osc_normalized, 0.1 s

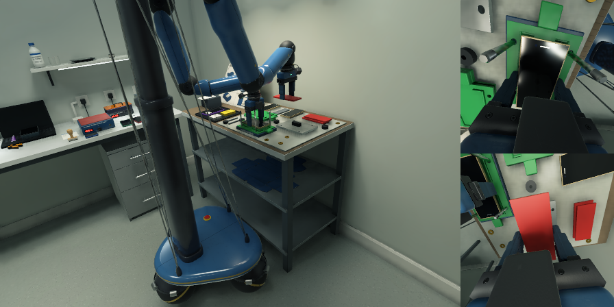R 536 -82 954, 0 0 -100, 100 0 0, 57. L 392 7 834, 0 0 -100, -100 0 0, 69. Base. Camera -430 -992 1296, 49 75 -44, 81 -58 -10

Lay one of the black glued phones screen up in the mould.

[0.000, 0.000, 0.000, 0.000, 0.000, 0.000, 0.04, 0.004, 0.006, -0.012, 0.000, 0.000, 0.000, -0.22, 0.000, 0.000, 0.000]
